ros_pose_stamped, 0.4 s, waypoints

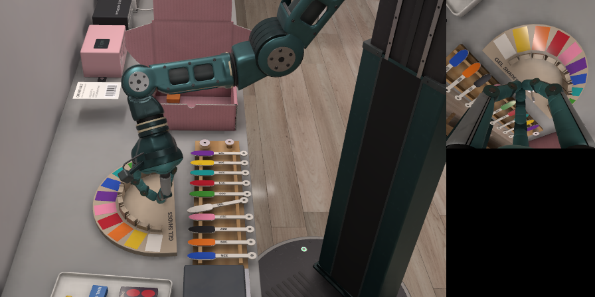R 476 -121 78, 0 0 -100, -15 -99 0, 1, tips 0 -6 152, 9 5 151, -8 4 152. Base. Camera 869 624 897, -46 -62 -64, -82 58 3
pose: {position: {x: 0.4763, y: -0.1207, z: 0.0778}, orientation: {x: 0.997, y: -0.075, z: 0.001, w: 0.001}}
gripper: {position: 0.0007}
thumb: {thumb_x: 0.0000, thumb_y: -0.0063, thumb_z: 0.1523}
index: {index_x: 0.0095, index_y: 0.0055, index_z: 0.1508}
middle: {middle_x: -0.0075, middle_y: 0.0043, middle_z: 0.1523}
base: {forward: 0.0000, left: 0.0000, turn_left: 0.000}

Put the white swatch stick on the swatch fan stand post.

pose: {position: {x: 0.4715, y: -0.1184, z: 0.0830}, orientation: {x: 0.994, y: -0.101, z: 0.033, w: 0.004}}
gripper: {position: 0.0116}
thumb: {thumb_x: 0.0000, thumb_y: -0.0163, thumb_z: 0.1522}
index: {index_x: 0.0145, index_y: 0.0085, index_z: 0.1518}
middle: {middle_x: -0.0146, middle_y: 0.0084, middle_z: 0.1523}
base: {forward: -0.0003, left: 0.0000, turn_left: 0.000}
